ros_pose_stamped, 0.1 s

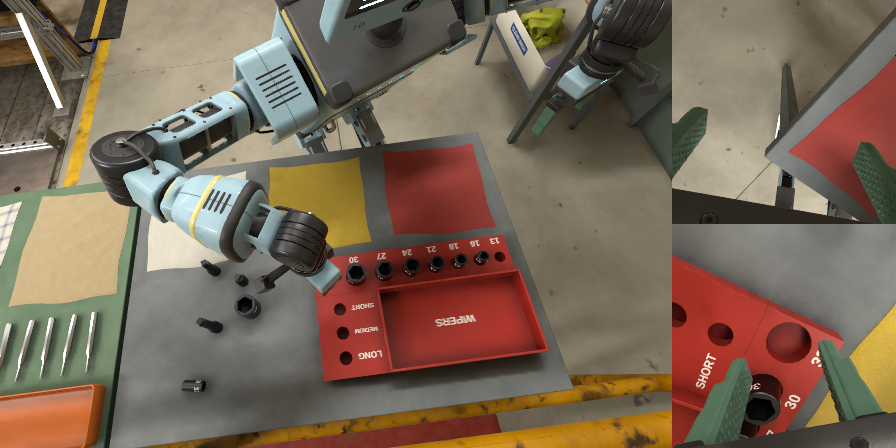R 458 -378 107, 0 2 -100, -98 -22 0, 51. L 477 222 202, 0 0 -100, 0 -100 0, 110. Base. Camera 655 -416 775, -37 18 -91, 55 84 -6
right_pose: {position: {x: 0.4580, y: -0.3779, z: 0.1070}, orientation: {x: -0.781, y: 0.624, z: 0.008, w: 0.007}}
right_gripper: {position: 0.0512}
left_pose: {position: {x: 0.4773, y: 0.2225, z: 0.2016}, orientation: {x: 1.000, y: 0.000, z: 0.000, w: 0.000}}
left_gripper: {position: 0.1100}
base: {forward: 0.0000, left: 0.0000, turn_left: 0.000}

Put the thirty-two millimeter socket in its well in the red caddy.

right_pose: {position: {x: 0.4433, y: -0.4227, z: 0.1050}, orientation: {x: -0.768, y: 0.641, z: 0.008, w: 0.007}}
left_pose: {position: {x: 0.4774, y: 0.2225, z: 0.2017}, orientation: {x: 1.000, y: 0.000, z: 0.000, w: 0.000}}
base: {forward: -0.0001, left: 0.0000, turn_left: 0.000}
